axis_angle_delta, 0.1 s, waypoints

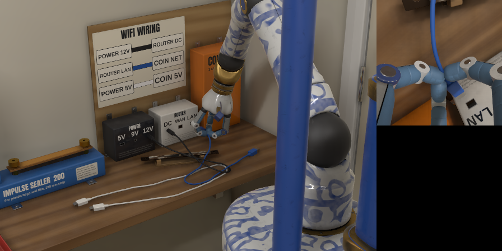R 608 -19 35, 19 20 -96, 79 54 27, 1, tips 0 -2 132, 10 8 132, -9 5 131. Base. Camera -832 681 790, 83 -37 -41, -41 -91 -2

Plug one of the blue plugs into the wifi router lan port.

position: 0.6 0.1 0.3; rotation: 0.81 -0.31 0.50 2.1; gripper: 0.0; thumb: 0.0 0.6 -0.4; index: -0.9 -0.7 -0.7; middle: 0.6 -0.3 -0.4
base: 0.0 0.0 0.0
